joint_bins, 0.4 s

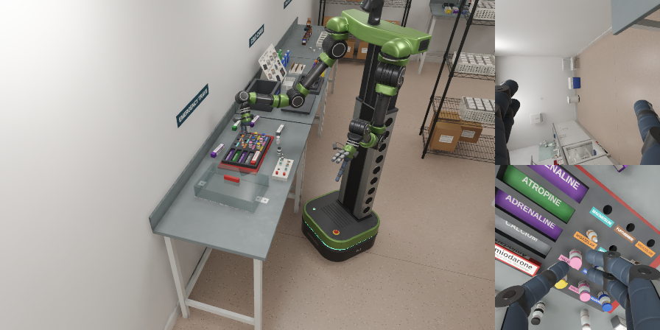R joints 14 31 74 39 -107 92, 637 -301 138, 0 -5 -100, -10 -99 5, 19, tips 0 -18 145, 12 18 146, -12 17 147. L joints 25 0 135 -1 -104 -2, 528 430 318, 86 40 -33, -31 -11 -94, 126, tips 0 75 145, 12 -74 147, -12 -74 147. Torso joints 736. Base. Camera 1481 1421 1364, -35 -71 -61, -89 45 -2

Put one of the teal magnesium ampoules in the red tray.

98 104 167 134 123 145 37 128 128 128 128 128 128 128 128 128 128 128 128 128 128 128 255 128 128 128 128 128 128 128 128 128 128 128 128 128
